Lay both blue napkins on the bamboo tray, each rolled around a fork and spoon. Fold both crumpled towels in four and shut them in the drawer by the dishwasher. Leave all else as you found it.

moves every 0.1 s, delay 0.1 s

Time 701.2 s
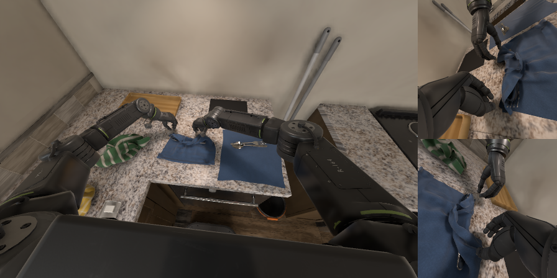C555 R484645363498600501426498567031t512518605i518561605m503561605r490561602l477563592e556577302 L447645371501600501408502462005t513470604i518452605m503452605r489451602l476449592e403585295 E506554

R501504498 L501501498500505501500
R500504498 L501502498500504501500
R501505498 L501503498
R501505498 L501504499
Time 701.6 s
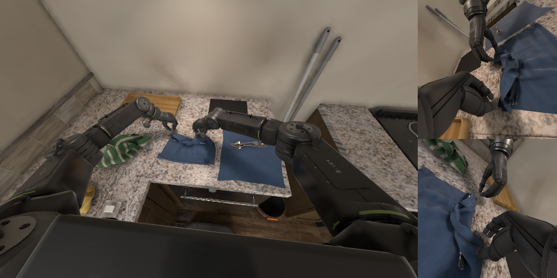C555 R484647363498600501425498566029t512519605i518560605m503560605r490561602l477563592e556578301 L446646371501600500405501468005t513470604i518452605m503452605r489451602l476449592e405585296 E506554

R501505499 L500505499
R501505498 L501506499
R501505498 L501507498
R501505498 L501507498
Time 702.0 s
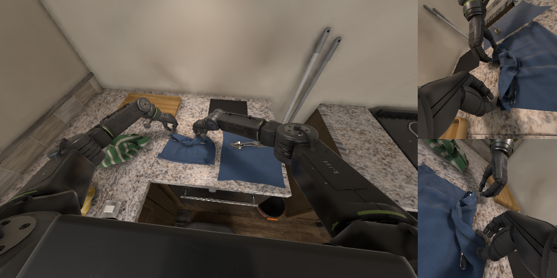C555 R484649363498600501425498566029t512519605i518560605m503560605r490561602l477563592e555579301 L446648371500600500405500469005t513470604i518452605m503452605r489451602l476449592e406585296 E506554

R501504498 L501506498
R501504498 L501506498
R501504498 L501506499
R501504498 L501506499
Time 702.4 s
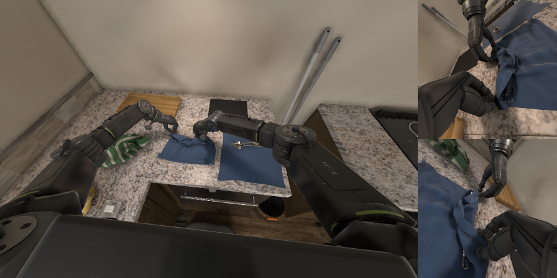C555 R484651363498600501425498566029t512519605i518560605m503560605r490561602l477563592e554580301 L446650371500600500405500469005t513470604i518452605m503452606r489451602l476449592e407587296 E506554

R501504498 L501506499
R501503499 L501505498
R501502499
hold
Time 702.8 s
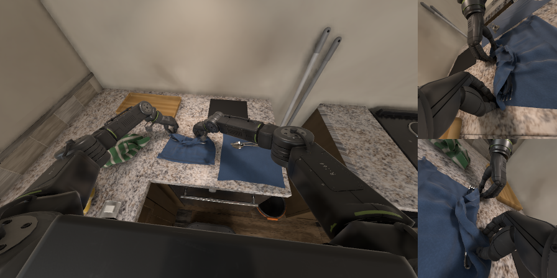C555 R484653363498600501425498566029t512519605i518560605m503560605r490561602l477563592e553581300 L446653371500600500405500469005t513470604i518452605m503452605r489451602l476449592e409588297 E506554

hold
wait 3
R501499497
hold
hold
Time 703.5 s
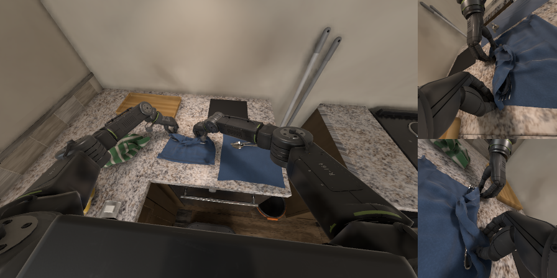C555 R484653363498600501425498566029t512519605i518560605m503560605r490561602l477563592e553581300 L446653371500600500405500469005t513470604i518452605m503452605r489451602l476449592e409588297 E506554

hold
Ri500499500r500499500l500499500
Rt500502500i500498500m500498500r500497500l500497500
R501498498t501510498i500495499m500497499r500493500l500493500
R501498498501500501500t502520494i500490497m500494498
Rt503530488i499485495m500491497r500495500l500495500
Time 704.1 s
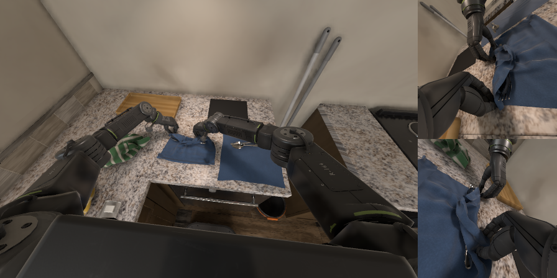C555 R484653363498600501425498566024t513521604i518558605m503558605r490558602l476560592e553581300 L446653371500600500405500469005t513470604i518452605m503452605r489451602l476449592e409588297 E506554

R501499498501500501500t503527487i499485495m500491497r500497500
Rt502518491i500489497m500493498r500497500l500497500
R501499497501500501500i500488496m500495499r500496500l500496500
Rt502513494r500496500l501496500
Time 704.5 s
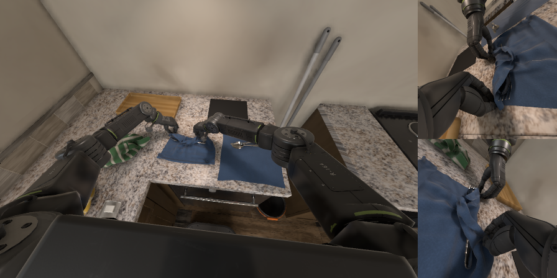C555 R484653363497600502425497566000t514542598i517550603m503550602r490553602l476555592e554581300 L446653371500600500405500469005t513470604i518452605m503452605r489451602l476449592e409588297 E506554

R501499498501500501500t502511495m500496500r500496500l501496500
Rt502509496i499487496r500497500l500497500
R501499498501500501500t502510495i499486495m501495499r500497500l500497500
Rt502511494i499485495
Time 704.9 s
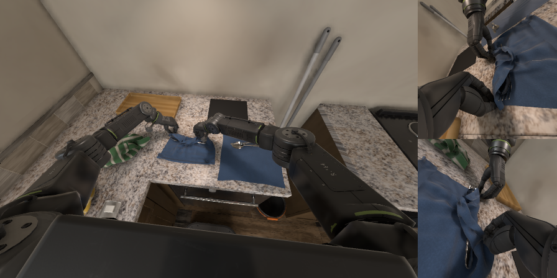C555 R484653363497600503425496566000t514543598i518551604m503548603r490548603l477550592e554582300 L446653371500600500405500469005t513470604i518452605m503452605r489451602l476449592e409588297 E506554

R501499498501500501500t503515492i499483494m501494498r500498500l500498500
Rt503517490i500482493m500493497
R501498498501500501500t503519489i500481492r500498500l500498500
Rt503520488i499480491m500492496l500498500
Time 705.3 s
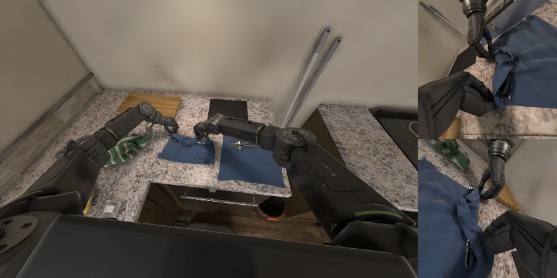C555 R484653363496600504425494566000t514543599i518550605m504547604r490546603l477547592e555582300 L446653371500600500405500469005t513470604i518452605m503452605r489451602l476449592e409588297 E506554

Rr500498500l500498500
R501499498
Rm501492497
Ri502479491
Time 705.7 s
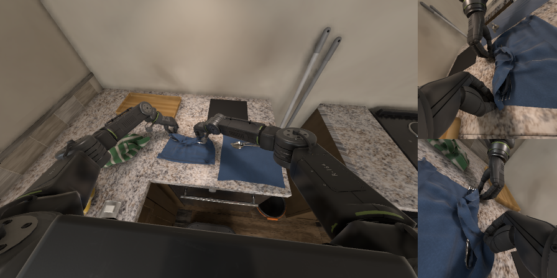C555 R484653363495600504425494566000t513544599i515550605m502546604r490543603l477545592e555582300 L446653371500600500405500469005t513470604i518452605m503452606r489451602l476449592e409588297 E506554

hold
Rr500499500l500499500
Rt504519488
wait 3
L501500499
L501501499
hold
L501501498
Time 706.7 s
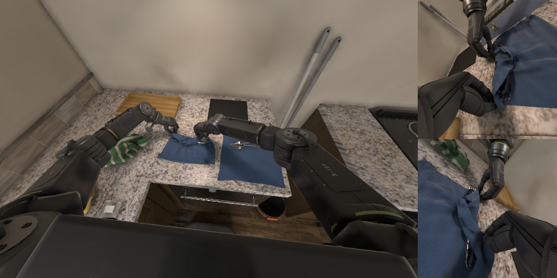C555 R484653363495600504425494566000t513544599i515550606m502546604r490542603l476544592e555582300 L446654371500600500405500469005t513470604i518452605m503452606r489451602l476449592e409588297 E506554

L501501498
L501501498
hold
hold
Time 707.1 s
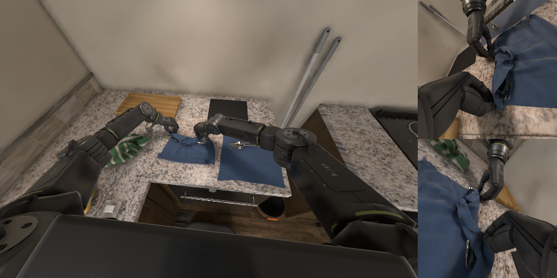C555 R484653363495600504425494566000t513544599i515550606m502546604r490542603l476544592e555582300 L446654371500600500405500469005t512470604i518452605m503452605r489451602l476449592e409588297 E506554

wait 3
L500501500
L499501502
L497500504
L496500507
L495500508
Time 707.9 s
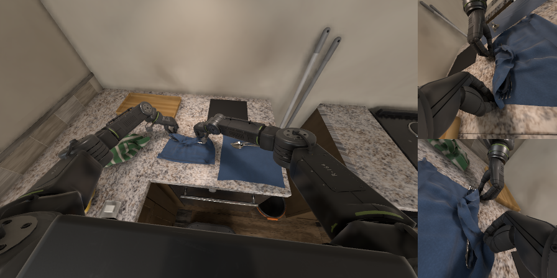C555 R484653363495600504425493566000t513544599i515550606m502546604r490542603l476544592e555582300 L446654372500600500405500469005t513469604i518452605m504452605r489451602l476449592e410588298 E506554

L495500509
L494500508
L495500508t499501501
L494500509
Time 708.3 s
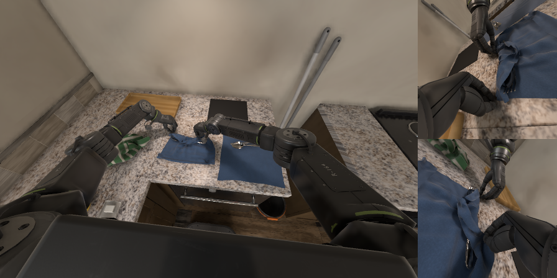C555 R484653363495600504425494566000t513544599i515550606m502546604r490542603l476544592e555582300 L444654375501600500405500469005t513469604i518452605m504452605r489451602l476449592e414587301 E506554

L495500508t498502501m499499500
L495500508
L496500507t497503500m500500499
L497500505m501500500
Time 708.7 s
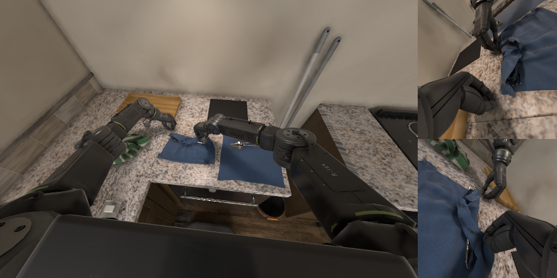C555 R484653363495600504425493566000t513544599i515550606m502546604r490542603l476544592e555582300 L442654378500600500405500469004t514468605i518452605m503451605r489451602l476449592e420585304 E506554

L498500502t497504500
L499500500
hold
hold
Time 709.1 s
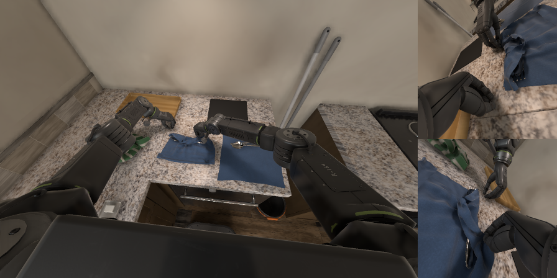C555 R484653363495600504425494566000t513544599i515550606m502546604r490542603l476544592e555582300 L440654380500600500405500469005t513469604i518452605m504451605r489451602l476449592e427582308 E506554

hold
hold
L500495498t498503501i500499500
L500491497t498504501i500497500m500498500r500498500l500499500
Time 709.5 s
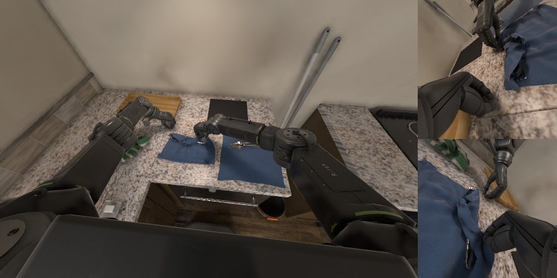C555 R484653363495600504425493566000t513544599i515550606m502546604r490542603l476544592e555582300 L441654380500600500405500469006t512470604i518452605m504451605r489451602l476449592e428582309 E506554

L500485496t499504500
Ri501478490 L501481495t501501500m500498500r500497500l500497500
L501483494500499499500i500499500
Rt504520487 L501486495500498499500t502500500i500498500m500498500r500498500l500497500
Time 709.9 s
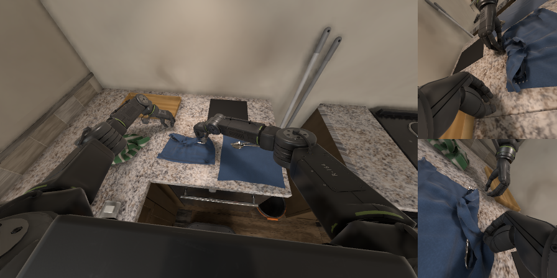C555 R484653363495600504425494566000t514544599i518550606m503546604r490542603l476544592e555582300 L440650380500600500405500469012t511474605i518449605m504449605r489449602l476447592e420583305 E506554

Rm501492496 L502491495500496499500
Rm501491496r500499500l500499500 L502493496500494500500t501501499i500498500m500498500r500498500
Ri496479490 L502494495501491500500t500502500i500498500m500498500r500498500l501498500
L502494495501489500500i500498500m500498500r500498500
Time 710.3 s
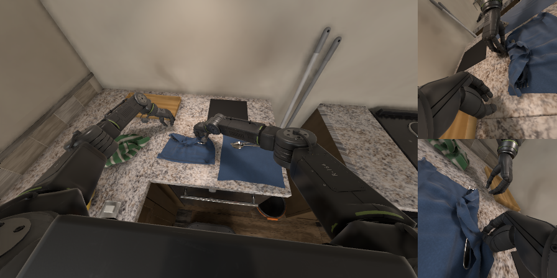C555 R484653363495600504425494566000t514545599i520549606m502546605r490542603l476544592e555582300 L441647379500600500406500465014t513474604i518447605m504447605r489447602l476445592e414583302 E506554

L502494495501487499500t500503500i500498500m500497500r500498500l500498500
L503494495500485499500i500498500r500498500l500498500
L503496495500483499500t500503500i500497500m500497500r500497500l500497500
L504497494500481500500
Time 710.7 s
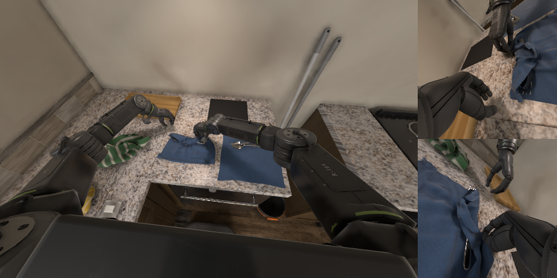C555 R484653363495600504425494566000t514545599i520549606m502546605r490542603l476543592e555582300 L441645378501600500413501451020t513477604i518445605m504444605r489444602l477443592e408585298 E506554

L504497494500479500500t500503500i500497500m500498500r500497500l500497500
L504497494501478500500m500498500
L504497494501478499500t500503500i500498500m500498500r500498500l500498500e486496492
L505498494501480499500i500498500m500498500r500498500l500498500
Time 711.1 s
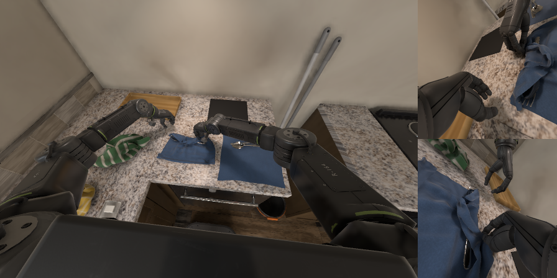C555 R484653363495600504425494566000t514545599i520549606m502546605r490542603l476543592e555582300 L442645377500600501427501431025t512480604i518442605m504442605r489441602l477439592e402585294 E506554

L504498495501483499500
L504498496501487499500
L503499497500492499500
hold
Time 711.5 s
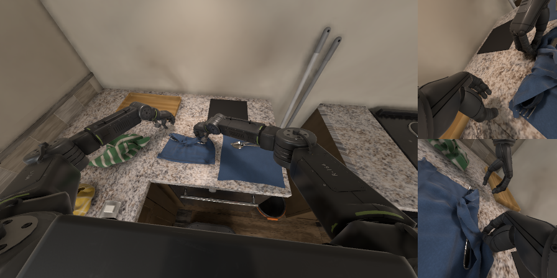C555 R484653363495600504425494566000t514545599i520549606m502546605r490542603l476543592e555582300 L443644376501600502442502419029t512481605i518440605m504440605r489439602l477438592e398583291 E506554

hold
hold
hold
R501495498501501501500
R501491498501503501500
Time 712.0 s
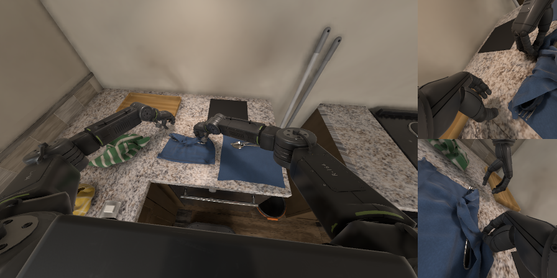C555 R484653363495600504425494566000t514545599i520549606m502546605r490542603l476543592e555582300 L443644376501600501443502418029t512481605i518440605m504440605r489439602l477438592e398583291 E506554

R502485499502506502500e508492503
R503482500502509502500
R504481500502510502500
R505482501501511501500
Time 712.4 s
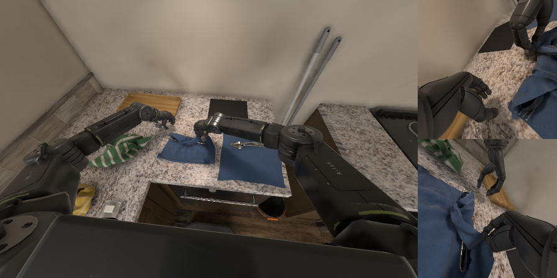C555 R484648363494600507430491571000t514545599i520549606m502546605r490542603l476543592e558580300 L443644376501600501443502418029t512481605i518440605m504440605r489439602l477438592e398583291 E506554

R506484502502512501500
R508486503502513502500
R511487504502514502500
R514488505502515502500
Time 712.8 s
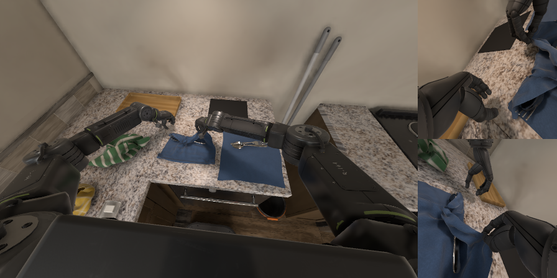C555 R486643365493599509441488580000t514545599i520549606m502546605r490541603l476543592e561579300 L443644376502600501443502418029t512481605i518440605m504440605r489439602l477438592e398583291 E506554

R517489506502515501500
R519490507502516501500
R519492507502516501500t503520487
R520494507502516501500
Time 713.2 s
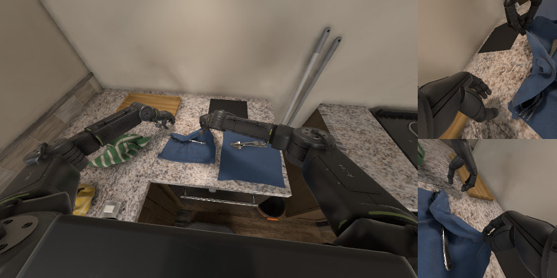C555 R491640367494599512456486589000t514545599i520549606m502546605r490541603l476543592e565580299 L443644376501600501443502418029t512481605i518440605m504440605r489439602l477438592e397583291 E506554

R519496506502516500500e503501499
R519498506501516500500i497478490
R518500506501516500500
R518502506500516500500m502491495
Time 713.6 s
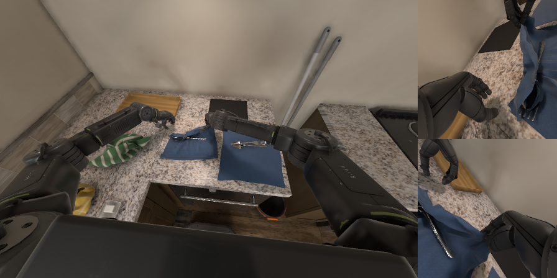C555 R498638370496599515473484595000t514545599i518550606m502546605r490541603l476543592e566581298 L443644376501600501443502418029t512481605i518440605m504440605r489439602l477438592e397583291 E506554

R517504505500515500500r500499500
R515505504500513500500
R512504502500511500500
R509503501500508500500
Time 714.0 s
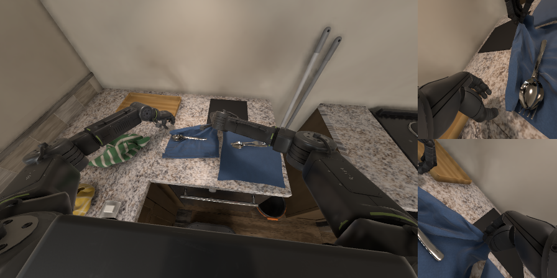C555 R503640372498599515490485598000t514545600i518550606m504546605r490541603l476543592e566583298 L443644376501600501443502418029t512481605i518440605m504440605r489439602l477438592e397583291 E506554

hold
hold
hold
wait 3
R501502500 L502497497501497500500
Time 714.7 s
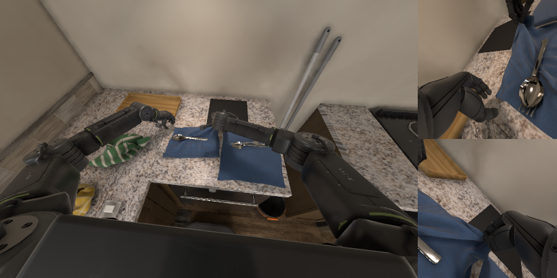C555 R504641372499599515495485599000t514545600i517550606m504546605r490541603l476543592e566584297 L443644376501600501443502418029t512481605i518440605m504440605r489439602l477438592e397583291 E506554

R501506500 L504494495502494500500
R500510501 L507491492502490500500
R500513501 L510488490503487499500
R500514502 L511486489503485499500
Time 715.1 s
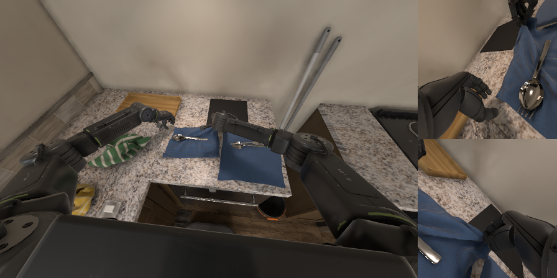C555 R504642373499599515495485599000t514545600i517550606m504546605r490541603l476543592e565585297 L444643375501600503448503415029t512481605i518440605m504440605r489439602l477438592e396583290 E506554

R500513501 L510487490504486498500
R500511501 L508490492503489499500
R501508500 L506492494502492499500
L504495496
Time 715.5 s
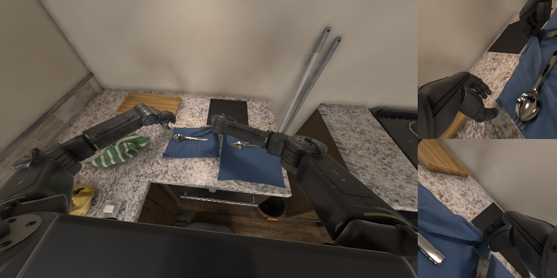C555 R504647374499599515495485599000t514545600i517550606m504546605r490541603l476543592e562587297 L447639372502600507462507408029t512481605i518440605m504440605r489439602l477438592e394584287 E506554

hold
hold
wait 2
Lt500503500i499496501m500503498r500501500
Lt500512502i498486502m500514489r501511494l501504499
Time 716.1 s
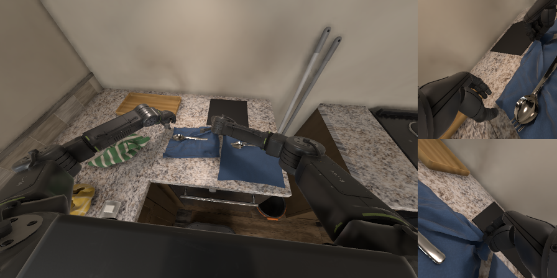C555 R504648374499599515495485599000t514545600i517550606m504546605r490541603l476543592e562587296 L448638371502600507466508406029t512481605i518440605m504440605r489439602l477438592e394584287 E506554

Lt500522500i496479500m501522473r502524479l503518492
Lt500525499i496477498m501519465r502526462l506530474
Lt500519497i497484497m501509470r502514464l504523465
Lm501502483r501504475l502511468
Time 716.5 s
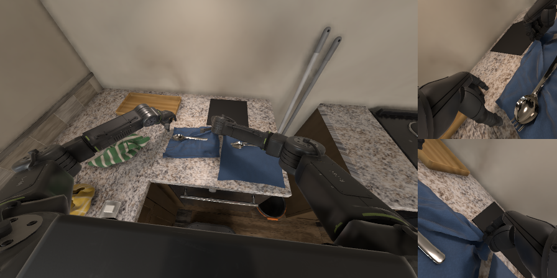C555 R504648374499599515495485599000t514545600i517550606m504546605r490541603l476543592e562587296 L448638371502600507466508406047t512500605i514420606m504462580r491463582l480457583e394584287 E506554

Lr500500492l500501485
Lr500500498
Lt501498501i500502501r500499497l501499497
L501499498500499500500t501493502i500506502m500500499r500500497
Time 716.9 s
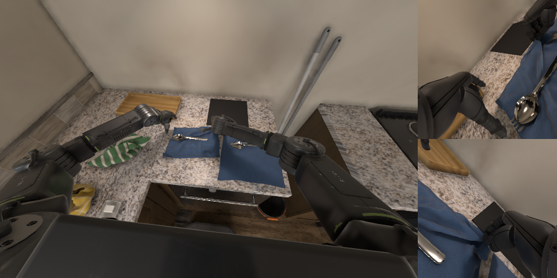C555 R504648374499599515495485599000t514545600i517550606m504546605r490541603l476543592e562587296 L448638371502600507466508406061t512511603i513411604m505464563r492467558l482468553e394584287 E506554

Lt500498501i500502501r500500498
L503499498500498500500t500497501i500502501l500500499
L504500497500497500500t500489502i500510502m500500499r500500498l500500499
L506500496500496500500t500499500i500502500m500500501r500499500l500501500
